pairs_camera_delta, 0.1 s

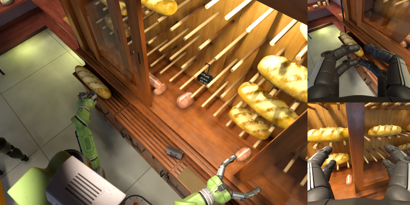R 330 266 828, 88 -40 25, 47 75 -46, 114, tips 18 -65 147, 18 65 147, -18 65 147, -18 -64 147. L -382 -42 1322, -8 -53 85, 99 -10 3, 8, tips 18 19 142, 18 -6 139, -18 -7 140, -18 7 140. Camera 1330, -5 -50 -86

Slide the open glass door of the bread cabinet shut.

R: position x=+0 y=+0 z=+0 rotation rx=+0.0 ry=+0.1 rz=+0.2 grip=+1 thumb thumb_x=+0 thumb_y=+0 thumb_z=+0 index index_x=+0 index_y=+0 index_z=+0 middle middle_x=+0 middle_y=+0 middle_z=+0 ring ring_x=+0 ring_y=-1 ring_z=+0 | L: position x=+0 y=+0 z=+0 rotation rx=+0.0 ry=+0.1 rz=+0.0 grip=+5 thumb thumb_x=+0 thumb_y=+2 thumb_z=+1 index index_x=+0 index_y=-3 index_z=+2 middle middle_x=+0 middle_y=-1 middle_z=+1 ring ring_x=+0 ring_y=+1 ring_z=+1
